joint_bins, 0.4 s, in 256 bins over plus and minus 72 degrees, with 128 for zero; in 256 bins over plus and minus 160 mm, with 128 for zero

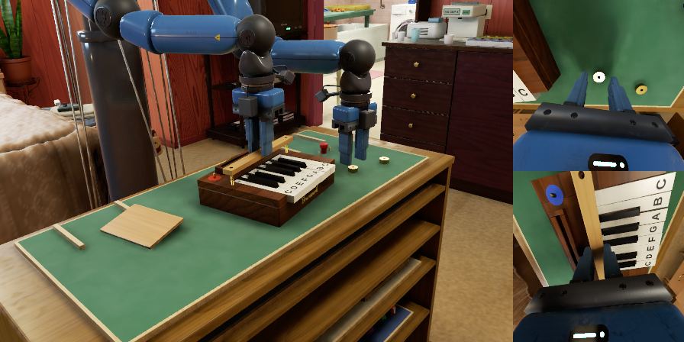R joints -40 45 44 0 -89 100, 540 170 113, 0 0 -100, 87 50 0, 21. L joints 21 25 68 0 -93 -11, 552 400 50, 0 0 -100, -18 98 0, 39. Torso joints 703. Base. Camera 1330 -206 423, -84 39 -38, 44 90 -5

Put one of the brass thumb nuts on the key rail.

128 129 122 128 133 128 0 128 129 120 128 135 133 105 128 128 128 128
